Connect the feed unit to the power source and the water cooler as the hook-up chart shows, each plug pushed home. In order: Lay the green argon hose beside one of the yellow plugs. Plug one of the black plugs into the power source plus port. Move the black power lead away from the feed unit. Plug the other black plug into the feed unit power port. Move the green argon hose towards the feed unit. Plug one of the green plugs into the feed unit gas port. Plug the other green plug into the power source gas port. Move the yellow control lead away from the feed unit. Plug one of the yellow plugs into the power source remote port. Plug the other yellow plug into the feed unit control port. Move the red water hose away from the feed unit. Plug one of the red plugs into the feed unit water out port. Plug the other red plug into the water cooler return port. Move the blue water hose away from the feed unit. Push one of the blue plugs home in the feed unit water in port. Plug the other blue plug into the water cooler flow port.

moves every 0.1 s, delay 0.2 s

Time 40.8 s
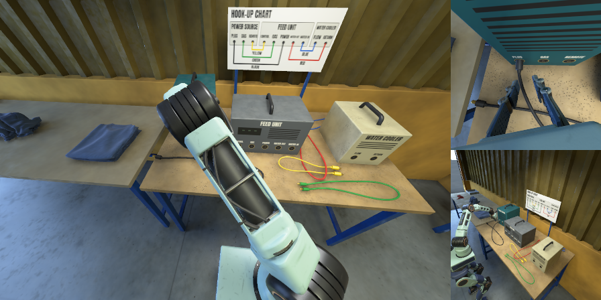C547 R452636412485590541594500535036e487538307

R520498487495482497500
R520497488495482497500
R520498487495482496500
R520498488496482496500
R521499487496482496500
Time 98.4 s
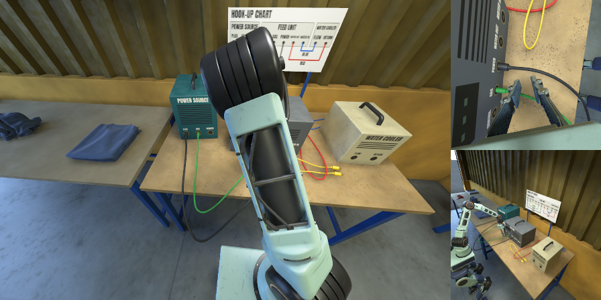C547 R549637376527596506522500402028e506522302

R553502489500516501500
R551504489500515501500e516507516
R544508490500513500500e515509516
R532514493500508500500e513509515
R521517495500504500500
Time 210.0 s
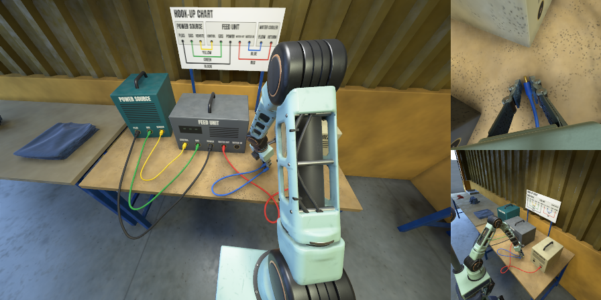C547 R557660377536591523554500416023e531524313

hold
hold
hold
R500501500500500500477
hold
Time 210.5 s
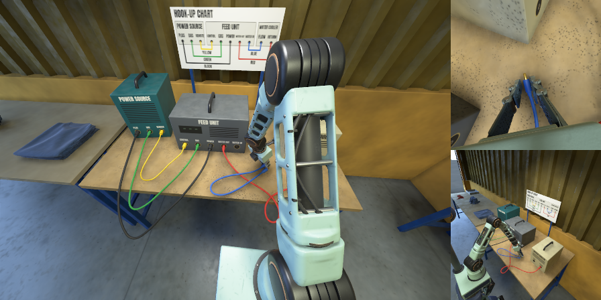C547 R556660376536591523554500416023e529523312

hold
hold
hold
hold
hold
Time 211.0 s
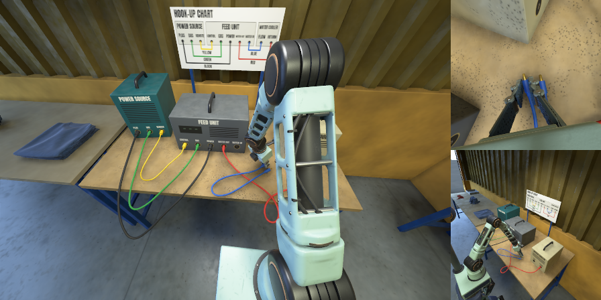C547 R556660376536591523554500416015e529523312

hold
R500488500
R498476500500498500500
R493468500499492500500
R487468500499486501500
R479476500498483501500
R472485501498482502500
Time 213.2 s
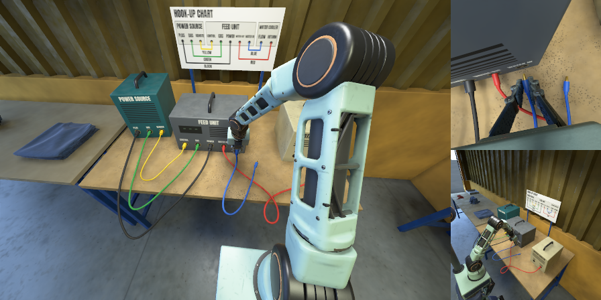C547 R518647389503594533600500490015e541520308

hold
hold
hold
R500500503499500500500
R500500506498500500500
R500501507
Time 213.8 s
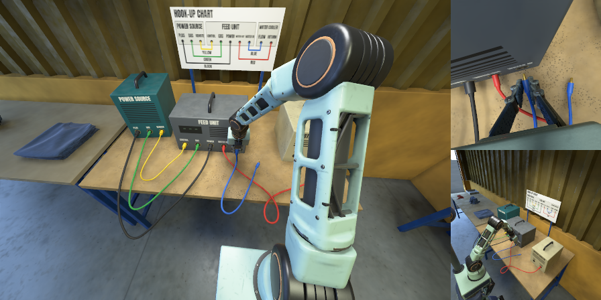C547 R518647389503594534600500490015e541521309

R501502506
R501503505
R501503504
R500502503
R500500503
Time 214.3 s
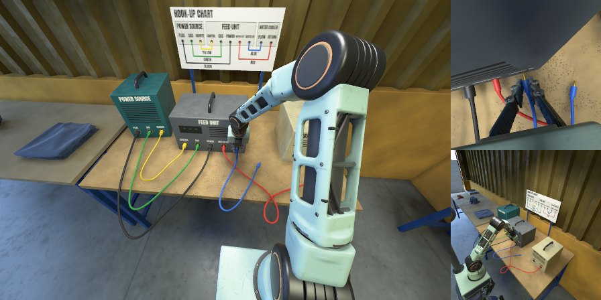C547 R518648392503595532600500490015e542523311

R500499503
R500499503
hold
hold
hold
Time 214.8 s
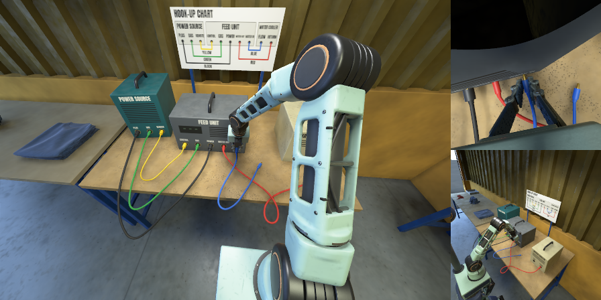C547 R518649394503595532600500490015e542524312

hold
hold
R500498503
R500498506
R500498508
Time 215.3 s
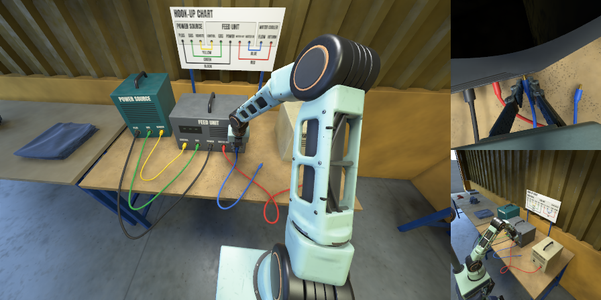C547 R518649394503595532599500490015e542524312

R500498509
R500498508
R500498510
R501498512
R501499514
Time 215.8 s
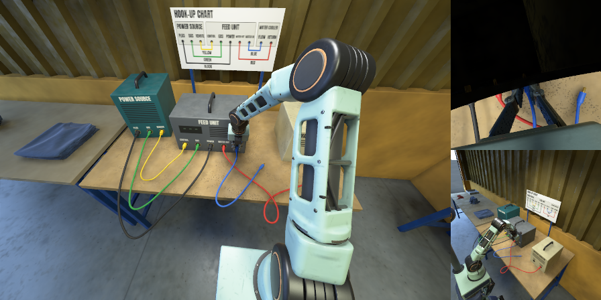C547 R519649396503595531599500490015e543525314

hold
R501499514
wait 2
R500499507
R500499501504500500510
R500499500503500500507
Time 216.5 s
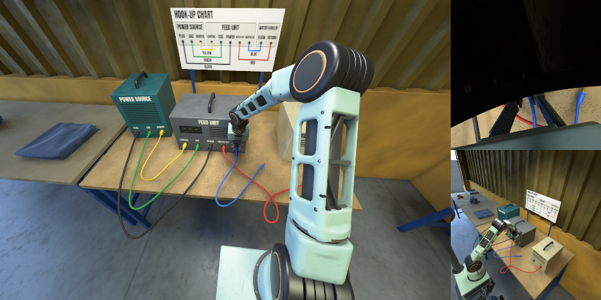C546 R519649397503596529599500490015e543526316

hold
hold
R501500499
R500500491
R499500482
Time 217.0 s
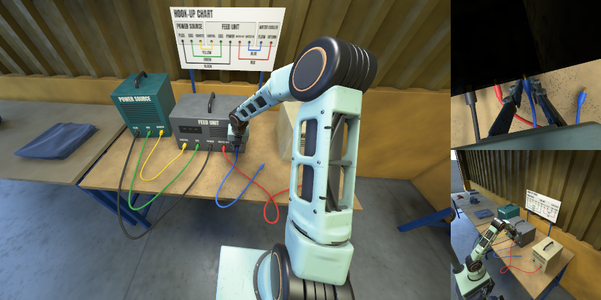C547 R518649396503595532599500490021e542525313

R498500478
R498500479
R499500487
hold
R500501500
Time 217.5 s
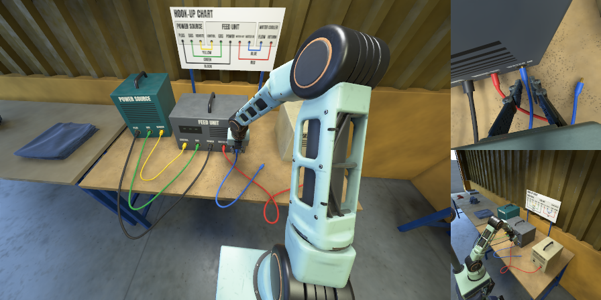C547 R518648387503594533599500490022e540520308

R500501500500500500478
hold
hold
hold
hold
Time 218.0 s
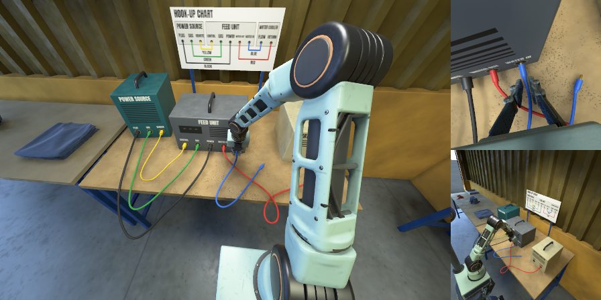C547 R518649386503594533599500490013e539520307

hold
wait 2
R500500503
R500500507
R501500510
R501500512
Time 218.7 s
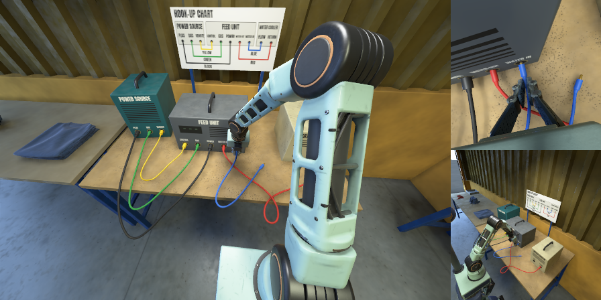C547 R518649386503594533599500490007e539520308

R501500514
R502500517
R502501519
R502501521
R502501521
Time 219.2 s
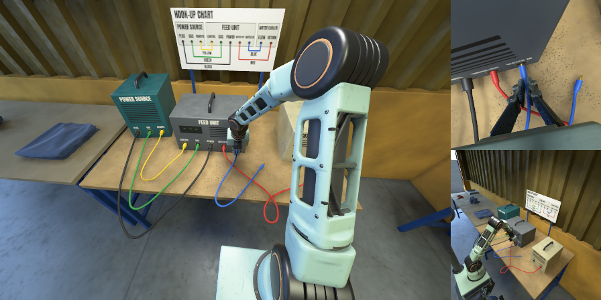C546 R518648388504595530599499490007e541521310

R502501519
R501501512
R500501505504499500521e499496496
R500500503
hold
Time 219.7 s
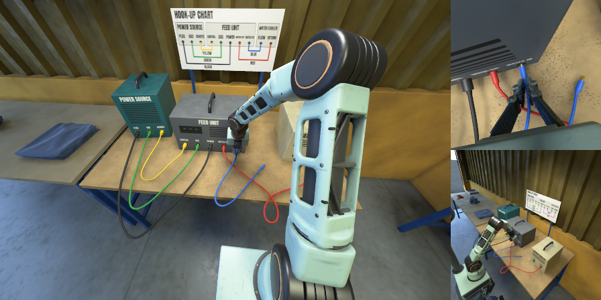C546 R518649388503595530599500490007e541521310

hold
hold
hold
hold
hold
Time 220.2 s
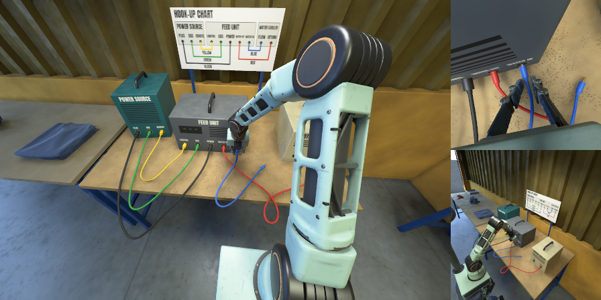C547 R517649388503595532600500490027e541521309

hold
R501500503
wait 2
R501500502
R501500500501500500493
hold
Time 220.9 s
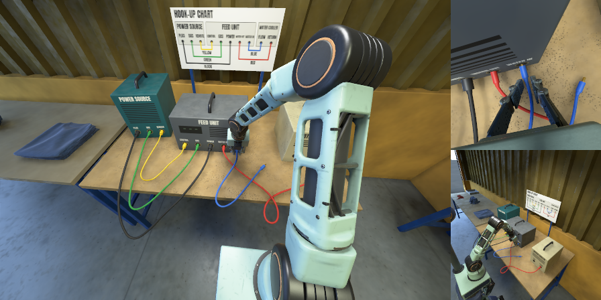C547 R518649388503595532600500491027e541521309

hold
hold
hold
R500501500
R500501499
R500501498
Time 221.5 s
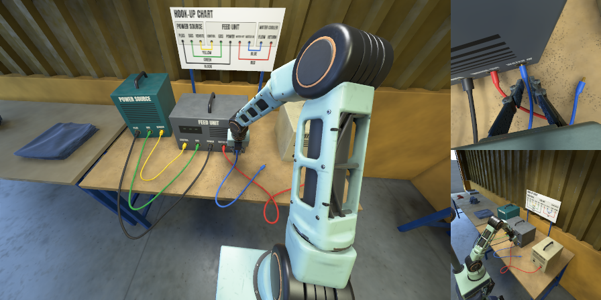C547 R518649387503594533600500491021e541520308

R499500497
hold
R500500499
R500500500500500500478
R500500500
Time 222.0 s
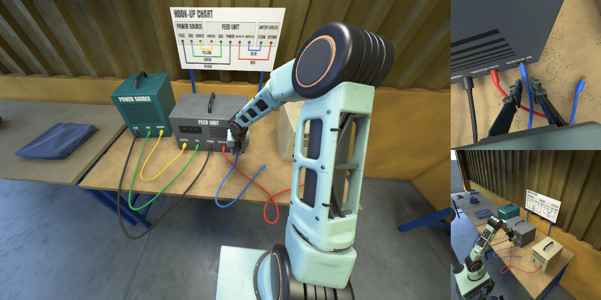C547 R517649386503594533600500490022e540520308

hold
hold
hold
hold
hold
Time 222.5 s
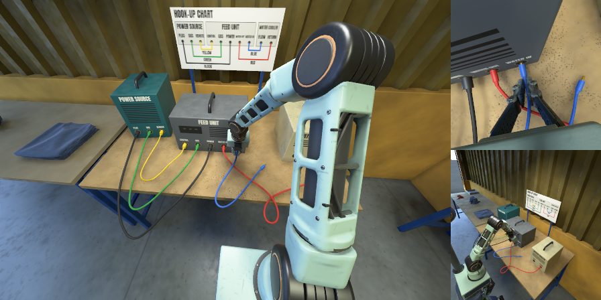C547 R518649386503594533600500490007e540520308

hold
R500500503
R500500506
R501500509
R501501512
R501501514
R501501516
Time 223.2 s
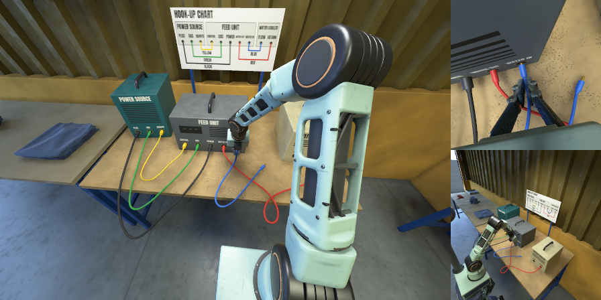C547 R518649387503595532600500491007e541521309

R502501519
R502501521
R502501521
R502501519
R501501512
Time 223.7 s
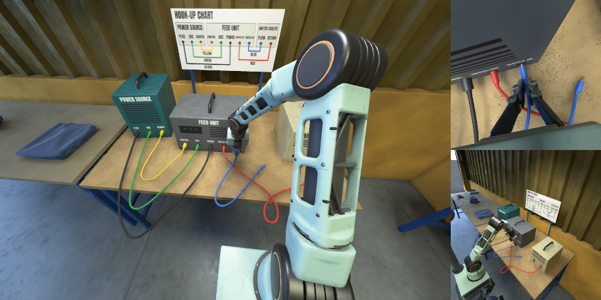C546 R518649389504596529600499490007e542522312

R500501505504500501521
R500501503
hold
hold
hold
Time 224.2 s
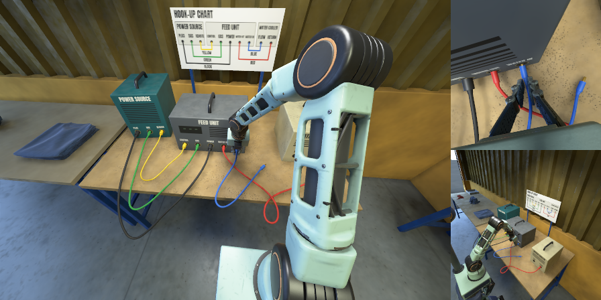C547 R517649388503595531600500491016e541521309

hold
hold
hold
R501500502
R500500500501500500493
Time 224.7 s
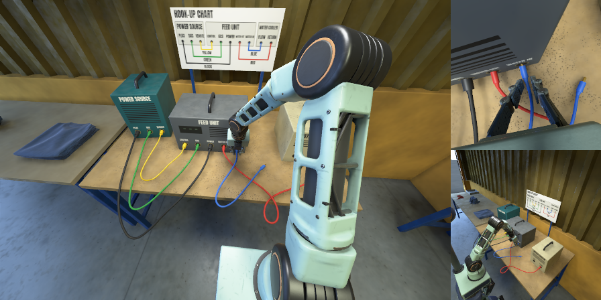C547 R518649388503595532600500490027e541521309

hold
R500500500
hold
hold
R500500499
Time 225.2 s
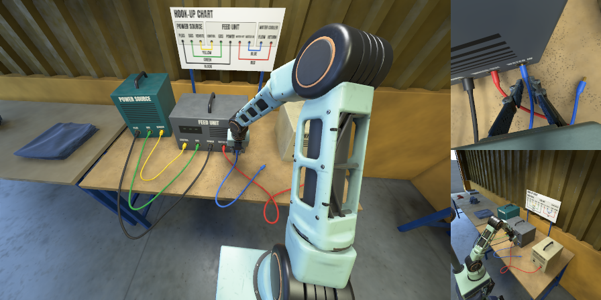C547 R518649387503594533600500490021e541520308

R500500498
R500500497
hold
R500500499
hold
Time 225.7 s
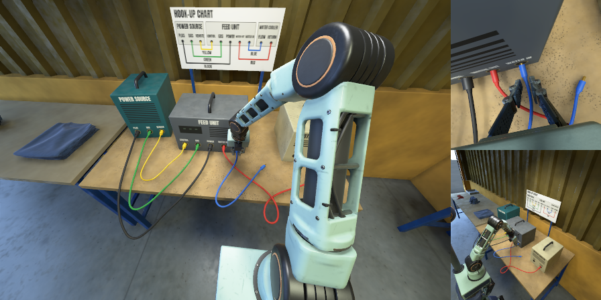C547 R518649386503594533600500490022e540520308

R500500500500500500478
hold
hold
hold
hold
hold
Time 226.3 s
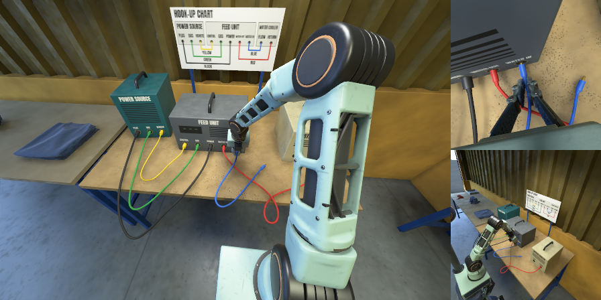C547 R518649386503594533600500490007e540520308

hold
hold
R500500503
R500500506
R500501509
R501501512
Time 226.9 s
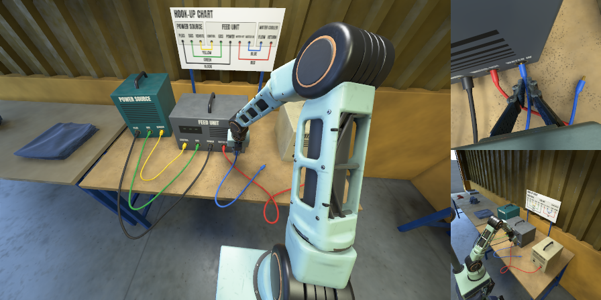C547 R518649387503595532600500490007e541520308

R501500514
R501500516
R501501519
R502501521
hold
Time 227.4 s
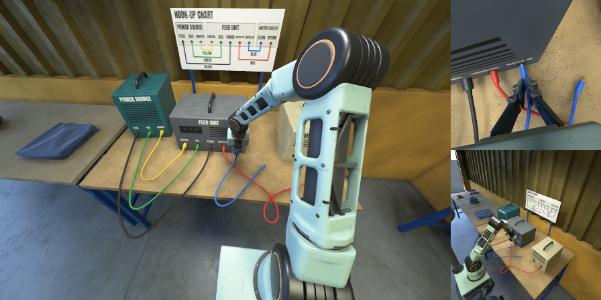C546 R518649389503596529600500491007e542522311

R501501519
R501501512
R500501505504500500521
R500500503
hold
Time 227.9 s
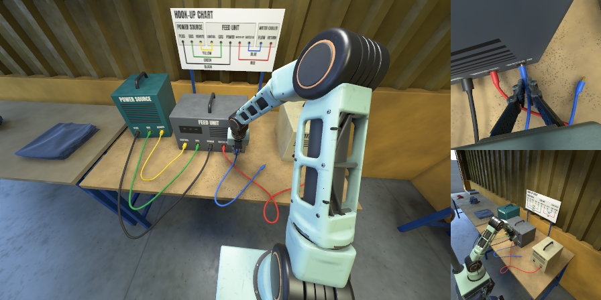C547 R518649388503595530600500491008e542522310

hold
hold
hold
R500500502
R500500501501500500493
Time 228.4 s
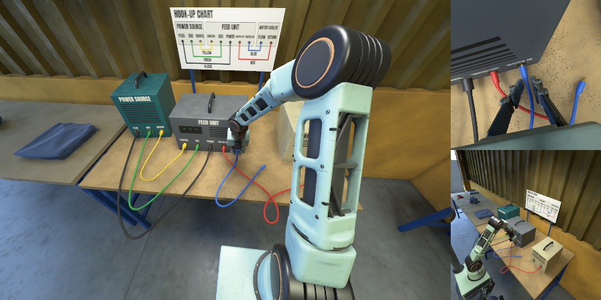C547 R518649388503595531600500490027e541521309

R500500500
hold
hold
hold
R500501500
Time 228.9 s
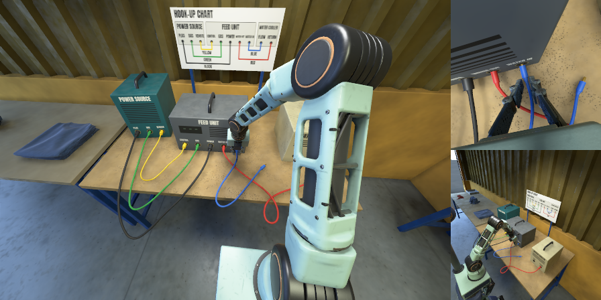C547 R517649387503595532600500490021e540520308

R500501498
R500500497
R500500497
R500500498
hold
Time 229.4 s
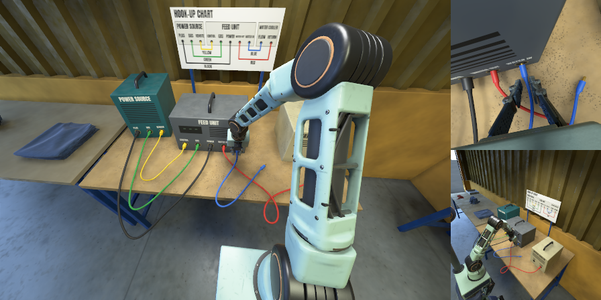C547 R517649387503595532600500490022e540520308

hold
R500500500500500500478
hold
hold
hold
hold
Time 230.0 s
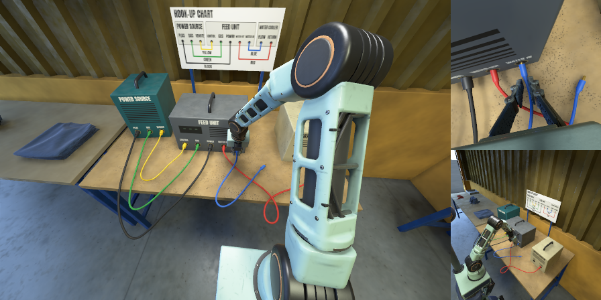C547 R517649386503595532600500490009e540520308

hold
hold
hold
R500500503
R500500506
R501500509
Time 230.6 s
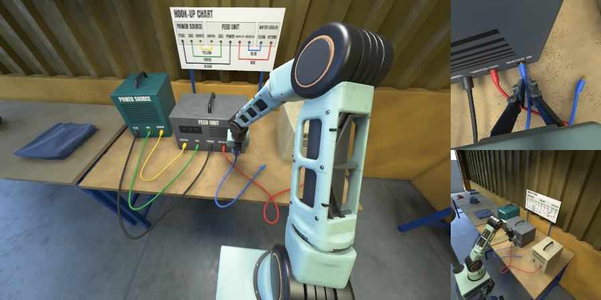C547 R517649386503595532600500490007e540520308

R501501512
R501501514
R501500516
R501500519
R502500521
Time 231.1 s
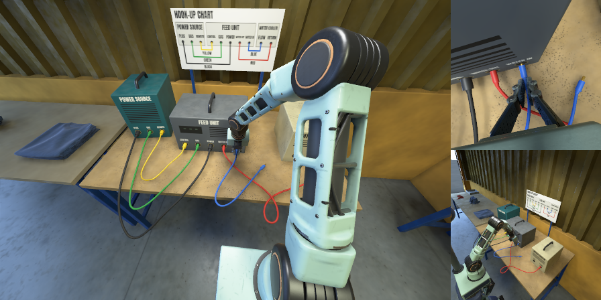C546 R518649388503595530600499491007e541521310

R502501521
R501501519
R501501511
R500501504505500500521
R500500503
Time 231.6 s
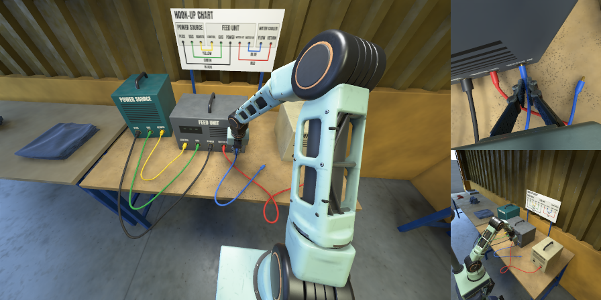C546 R518649389503596529600499490007e542522312

hold
hold
hold
R501500503
hold
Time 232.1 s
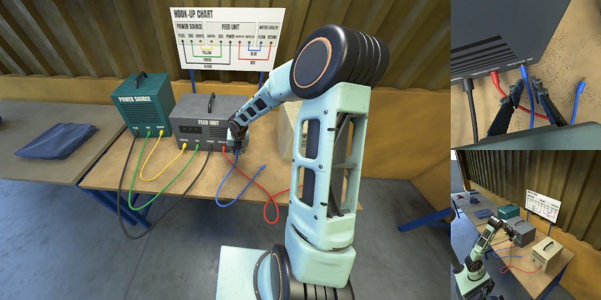C547 R517649388504595532600500490027e540521309

hold
R500500502
R500500500500500500493
hold
hold
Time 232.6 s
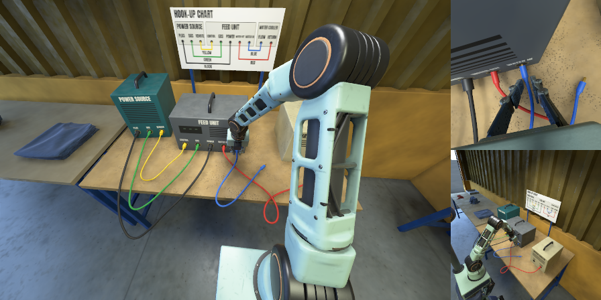C547 R517649388503595532600500490027e540520309

hold
hold
R500500499
R500500498
R500500497
hold
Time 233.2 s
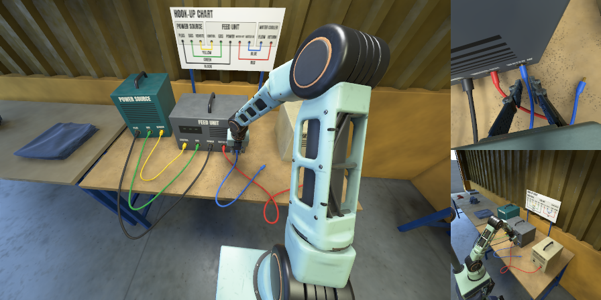C547 R518649387504595532600500490022e540520308

R500500499
R500500499
R500500499500500500478
hold
hold
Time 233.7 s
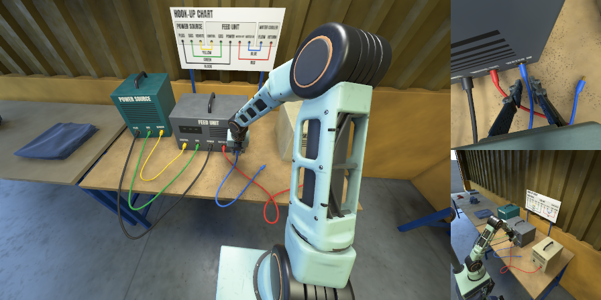C547 R518649386504595532600500490022e539520308

hold
hold
hold
hold
hold
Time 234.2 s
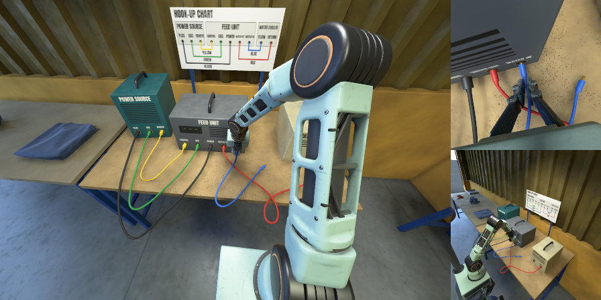C547 R518649386504595532600500490007e539520308

R500500503
R500501506
R500501509
R501501512e506505505
R501501514
R501501517502500501500
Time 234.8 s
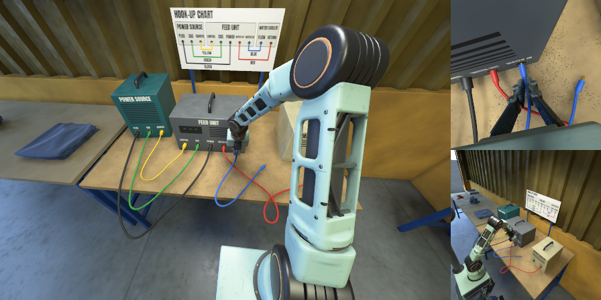C547 R518649387504595531600499490007e540521309

R501501519
R502501521
R502501521
R501501519
R501501512
